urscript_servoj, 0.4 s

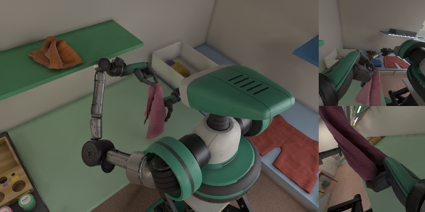R joints 36 59 -43 119 125 -50 6, 344 -32 151, -63 69 -36, 74 67 -1, 17, tips 15 24 124, 15 70 125, 7 43 72, -9 41 64, -21 39 58. L joints 70 23 -32 94 120 -91 5, 389 -4 359, -69 -35 -64, -23 94 -27, 0, tips 17 -40 123, 17 -56 124, 6 -45 63, -10 -43 56, -22 -42 51. Torso joints 214. Base. Camera -160 515 1015, 48 -50 -72, -65 -76 9
servoj([0.6201, 1.0317, -0.7570, 2.0817, 2.1799, -0.8763, 0.1009]) # right
rq_move(209) # right
set_thumb([0.015, 0.024, 0.124]) # right
set_index([0.015, 0.070, 0.125]) # right
set_middle([0.007, 0.043, 0.072]) # right
set_ring([-0.009, 0.041, 0.064]) # right
set_little([-0.021, 0.039, 0.058]) # right
servoj([1.2182, 0.3961, -0.5563, 1.6427, 2.0975, -1.5890, 0.0935]) # left
rq_move(255) # left
set_thumb([0.017, -0.040, 0.123]) # left
set_index([0.017, -0.056, 0.124]) # left
set_middle([0.006, -0.045, 0.063]) # left
set_ring([-0.010, -0.043, 0.056]) # left
set_little([-0.022, -0.042, 0.051]) # left
set_torso([0.214])
set_base([0.000, 0.000, 0.0000])

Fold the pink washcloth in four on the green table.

servoj([0.6721, 0.9811, -0.7625, 2.0046, 2.1929, -0.9977, 0.0588]) # right
rq_move(194) # right
set_thumb([0.015, 0.020, 0.124]) # right
set_index([0.015, 0.074, 0.125]) # right
set_middle([0.007, 0.043, 0.073]) # right
set_ring([-0.009, 0.040, 0.065]) # right
set_little([-0.021, 0.039, 0.059]) # right
set_thumb([0.017, -0.053, 0.118]) # left
set_index([0.019, -0.043, 0.119]) # left
set_ring([-0.010, -0.044, 0.056]) # left
set_little([-0.021, -0.042, 0.051]) # left
